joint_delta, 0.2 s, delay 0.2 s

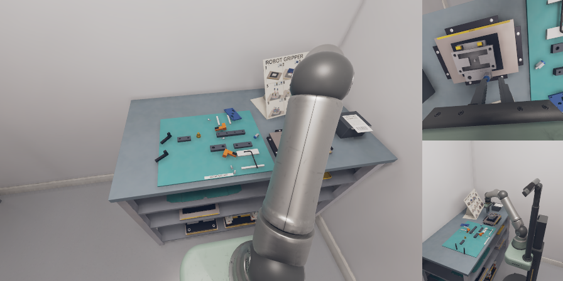R joints 21 37 -18 82 11 61 146, 539 -323 132, 2 -2 -100, 12 99 -2, 24. Torso joints 531. Base. Head -9 49. Camera 10 138 660, 65 -10 -75, -15 -99 0

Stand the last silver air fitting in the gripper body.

R472431555597423408261505 B500500500 E499500
